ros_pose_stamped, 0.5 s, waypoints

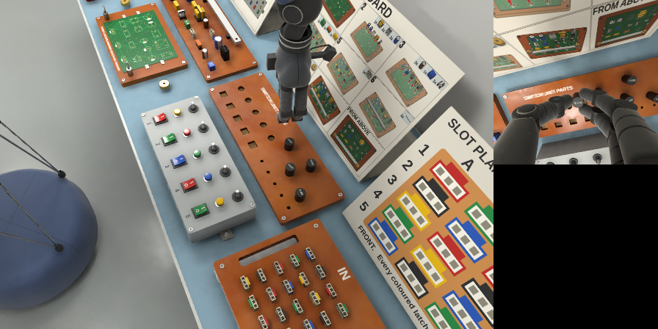R 794 -573 87, 1 1 -100, -41 -91 -1, 10, tips 0 -17 176, 15 15 178, -15 16 178. Base. Camera 393 -1055 779, 30 48 -83, 85 -52 1
pose: {position: {x: 0.7944, y: -0.5732, z: 0.0868}, orientation: {x: -0.978, y: 0.207, z: -0.003, w: 0.003}}
gripper: {position: 0.0099}
thumb: {thumb_x: 0.0000, thumb_y: -0.0165, thumb_z: 0.1763}
index: {index_x: 0.0152, index_y: 0.0154, index_z: 0.1778}
middle: {middle_x: -0.0152, middle_y: 0.0163, middle_z: 0.1778}
base: {forward: 0.0000, left: 0.0000, turn_left: 0.000}

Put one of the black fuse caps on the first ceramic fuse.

pose: {position: {x: 0.7137, y: -0.5062, z: 0.1227}, orientation: {x: -0.998, y: -0.062, z: -0.002, w: 0.003}}
gripper: {position: 0.0000}
thumb: {thumb_x: 0.0000, thumb_y: -0.0090, thumb_z: 0.1734}
index: {index_x: 0.0152, index_y: 0.0103, index_z: 0.1756}
middle: {middle_x: -0.0152, middle_y: 0.0111, middle_z: 0.1755}
